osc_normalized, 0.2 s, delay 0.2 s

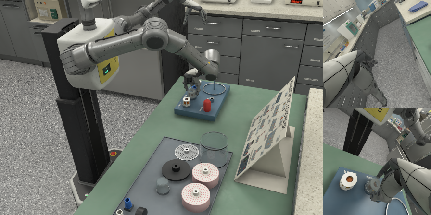R 539 74 85, 0 1 -100, -89 45 0, 31, tips 13 18 134, 16 84 136, 7 47 80, -11 43 71. L 444 540 274, 0 -1 -100, -93 -36 1, 104, tips 9 10 133, 25 -112 135, 7 -113 135, -11 -113 131. Base. Camera 888 -1304 954, -29 77 -56, 95 31 -7

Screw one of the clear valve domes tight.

[-0.002, -0.002, 0.001, 0.000, 0.000, 0.000, 0.39, 0.001, -0.001, 0.000, 0.000, 0.000, 0.000, 0.000, 0.000, 0.000, 0.000, 0.000, 0.000, -0.003, -0.001, 0.002, 0.000, 0.000, 0.000, -1.00, 0.000, 0.000, 0.000, 0.000, 0.000, 0.000, 0.000, 0.000, 0.000, 0.000, 0.000, 0.000, 0.000, 0.000, 0.000]
